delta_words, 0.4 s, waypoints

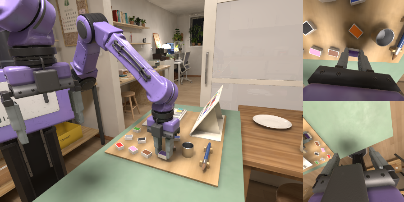R -209 141 299, 0 100 0, -68 0 -73, 94. L 25 333 461, 0 100 0, 83 0 -56, 31. Base. Camera 371, -2 31 95, 100 5 0

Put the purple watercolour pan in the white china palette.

R right 0 L right 17 up 33 away 69 ccw 2 close 7 B500500500
